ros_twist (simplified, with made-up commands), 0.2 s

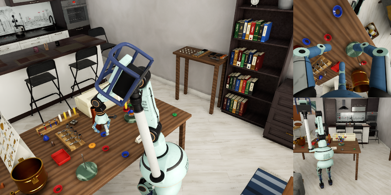R 306 -8 274, 0 1 -100, 21 98 1, 62, tips 0 -39 141, 34 19 141, -34 19 141. Base. Camera -315 1020 1230, 24 -82 -52, -97 -25 -6

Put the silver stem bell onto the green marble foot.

twist: {linear: {x: -0.068, y: -0.223, z: -0.078}, angular: {x: 0.00, y: -0.02, z: -0.26}}
gripper: {position: 0.062}
thumb: {thumb_x: 0.000, thumb_y: 0.000, thumb_z: 0.000}
index: {index_x: 0.000, index_y: 0.000, index_z: 0.000}
middle: {middle_x: 0.000, middle_y: 0.000, middle_z: 0.000}
cmd_vel: {linear: {x: 0.000, y: 0.000}, angular: {z: 0.00}}
